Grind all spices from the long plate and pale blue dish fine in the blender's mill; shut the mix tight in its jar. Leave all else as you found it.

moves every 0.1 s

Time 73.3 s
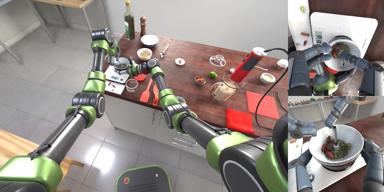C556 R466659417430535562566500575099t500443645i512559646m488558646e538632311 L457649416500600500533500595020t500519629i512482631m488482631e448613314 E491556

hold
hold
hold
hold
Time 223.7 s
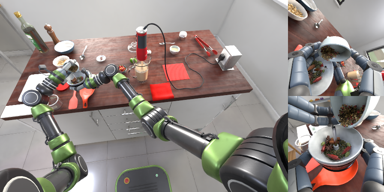C556 R405648375413535535537500593099t500442645i512558646m488558647e513631303 L401627382512527595570429511065t500539645i512458646m488456647e428653260 E491556

L502499493514500502500
L502499493513500503500
L503498493513500503500t500473494m500524497
L503498493513500503500
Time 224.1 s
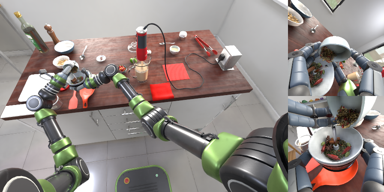C556 R405648375413535535537500593099t500442645i512558646m488558647e513631303 L401626380511513598572430501065t500539645i512458646m488456647e430654256 E491556

L503498493514500503500
L502497493514500503500
L502496493514500502500
L502496493514500502500
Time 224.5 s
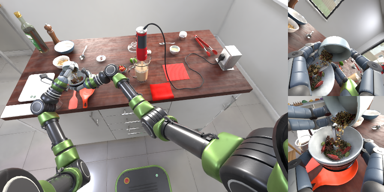C556 R405648375413535535537500593099t500442645i512558646m488558647e513631303 L401626379511500599574433492065t500539645i512458646m488456647e431654255 E491556

L503496494514500502500
L502497494513500503500
L503496494513500503500
L502497495513500503500
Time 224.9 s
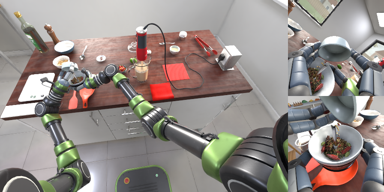C556 R405648375413535535537500593099t500442645i512558646m488558647e513631303 L402624377511484598576438481065t500539645i512458646m488456647e431654254 E491556

L502497496
hold
L501498498502500500500
hold
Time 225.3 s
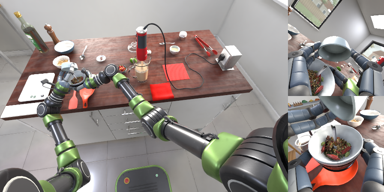C556 R405648375413535535537500593099t500442645i512558646m488558647e513631303 L402624376512478597576440477065t500539645i512458646m488456647e431654255 E491556

hold
hold
hold
Rt500529500i500475501m500478501
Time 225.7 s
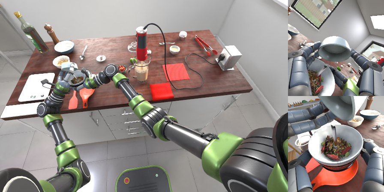C556 R405648375413535535537500593099t500442645i512558646m488558647e513631303 L402624376512478597576440477065t500539645i512458646m488456647e431654255 E491556

L503498499
hold
hold
hold
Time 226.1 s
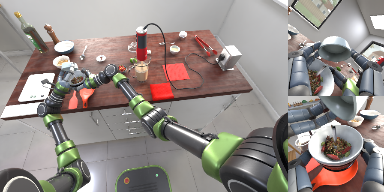C556 R405648375413535535537500593099t500442645i512558647m488558647e513631303 L402624376512478597576440477065t500539645i512458646m488456647e431654255 E491556

L502499499
hold
hold
hold
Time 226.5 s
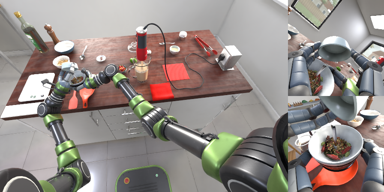C556 R405648375413535535537500593099t500442645i512558647m488558647e513631303 L402624376512478597576440477065t500539645i512458646m488456647e431654255 E491556

hold
R521495495500505500500 L501500502492500499500
R541491491500510500500 L500502505485500498500
R559488487501514501500 L499502507478500497500
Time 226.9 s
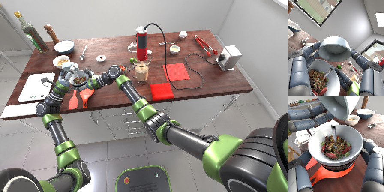C556 R412647374416536540543500590099t500442645i512558647m488558647e517635300 L402625377512487598575437483065t500539645i512458646m488456647e432654254 E491556

R564484486501515501500 L500502508476500496500
R565484486500515501500 L499501508475499495500
R564485487500515500500 L499501509475499495500
R564486487500515500500 L499501509475499495500
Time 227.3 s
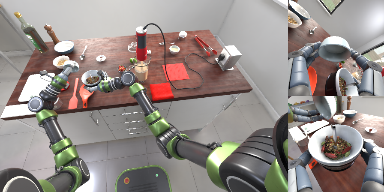C556 R433641371424535555558499581099t500442645i512558647m488558647e530646287 L403625382512514598572431501065t500539645i512458646m488456647e430653257 E491556

R564486487500516500500 L501501508475500495500
R564486486500516501500 L505503505475500495500
R564486486500516501500 L510505500475500495500
R564486487501516500500 L516509495475499495500
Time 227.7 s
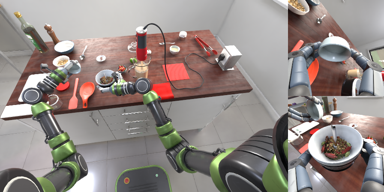C556 R454637367435535567572500570099t500442645i512558647m488558647e541653274 L404628383514540591568430521065t500539645i512458646m488456647e428651261 E491556

R561486488501515500500 L520511491475499495500
R545490491500511500500 L523513489475499495500
L524515488475499495500
L525516488475499494500
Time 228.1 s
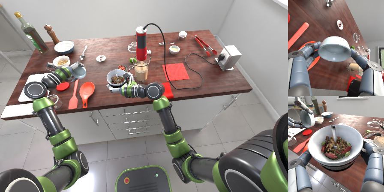C556 R467634364443535574579500561099t500442645i512558647m488558647e546655265 L411633380516563576564435540065t500539645i512458646m488456647e428651264 E491556

L525516489475499494500
L525516488475499494500
L525516488475499495500
L525515488476499495500
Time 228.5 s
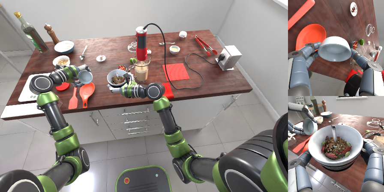C556 R468634364443535574579500561099t500442645i512558647m488558647e547655265 L419639376520580556560445558065t500539645i512458646m488456647e429650267 E491556

L525516488476500495500
L525516488475500494500
L525516488475499494500
L525517489475499495500
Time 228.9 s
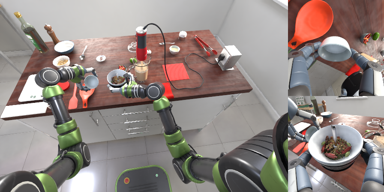C556 R468634364443535574579500561099t500442645i512558647m488558647e547655265 L426644372524590535557457570065t500539645i512458646m488456647e430648272 E491556

L525517489475499495500
L525517489475500495500
L525517488475499494500
L524517488476499495500
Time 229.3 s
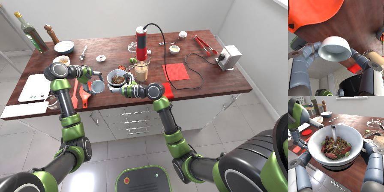C556 R468634364443535574579500561099t500442645i512558647m488558647e547655265 L434650368529595509554475580065t500539645i512458646m488456647e431645278 E491556

L524518488476499495500
L522519490478500495500
L520522491480500496500
L514528493486500497500
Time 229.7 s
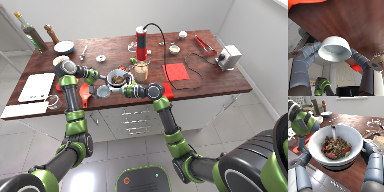C556 R468634364443535574579500561099t500442645i512558647m488558647e547655265 L442658364535592483553496585065t500539645i512458646m488456647e432643282 E491556

L509531495491499498500
L505528496
L502520498
L501511499
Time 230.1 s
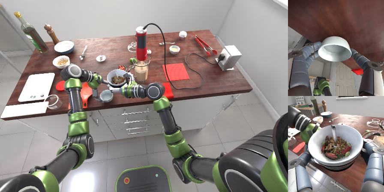C556 R468634364443535574579500561099t500442645i512558647m488558647e547655265 L444667363536590478552500585065t500539645i512458646m488456647e433644281 E491556

L500505499
hold
hold
hold
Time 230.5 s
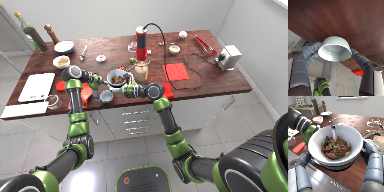C556 R468634364443535574579500561099t500442645i512558647m488558647e547655265 L444668363536591478552500585065t500539645i512458646m488456647e433644280 E491556

hold
hold
hold
L500499499
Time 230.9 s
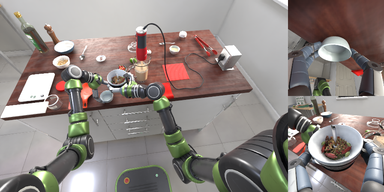C556 R468634364443535574579500561099t500442645i512558647m488558647e547655265 L444668363536591478552500585065t500539645i512458646m488456647e433644280 E491556

hold
hold
hold
hold
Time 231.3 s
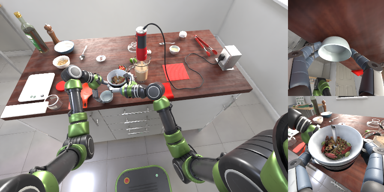C556 R468634364443535574579500561099t500442645i512558647m488558647e547655265 L443668363536591478552500585065t500539645i512458646m488456647e433644280 E491556

hold
hold
hold
hold
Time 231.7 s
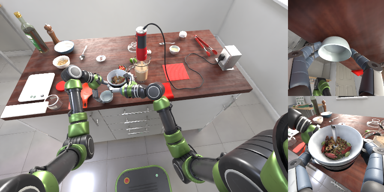C556 R468634364443535574579500561099t500442645i512558647m488558647e547655265 L443668363536591478552500585065t500539645i512458646m488456647e433644280 E491556

hold
hold
hold
hold
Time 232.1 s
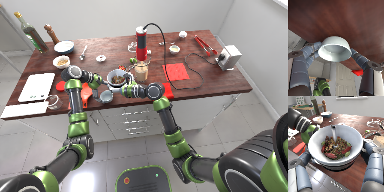C556 R468634364443535574579500561099t500442645i512558647m488558647e547655265 L443668363536591478552500585065t500539645i512458646m488456647e433644280 E491556

hold
hold
hold
hold
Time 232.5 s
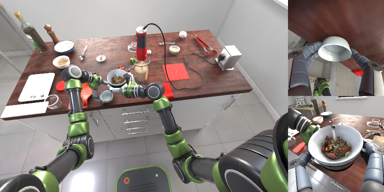C556 R468634364443535574579500561099t500442645i512558647m488558647e547655265 L443668363536591478552500585065t500539645i512458646m488456647e433644280 E491556

hold
hold
hold
hold
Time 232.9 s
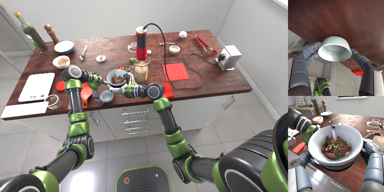C556 R468634364443535574579500561099t500442645i512558647m488558647e547655265 L443668363536591478552500585065t500539645i512458646m488456647e433644280 E491556

hold
hold
hold
hold
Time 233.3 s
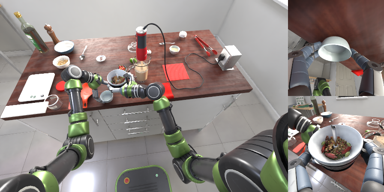C556 R468634364443535574579500561099t500442645i512558647m488558647e547655265 L443668363536591478552500585065t500539645i512458646m488456647e433644280 E491556

hold
hold
hold
hold
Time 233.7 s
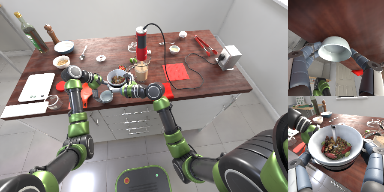C556 R468634364443535574579500561099t500442645i512558647m488558647e547655265 L443668363536591478552500585065t500539645i512458646m488456647e433644280 E491556

hold
hold
hold
hold
